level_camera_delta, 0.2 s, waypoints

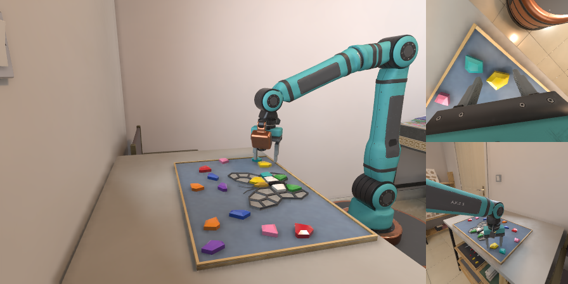R 203 317 949, 0 100 0, 91 0 -41, 67. Camera 355, 0 26 97, 100 0 0

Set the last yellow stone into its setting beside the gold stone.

R500512500
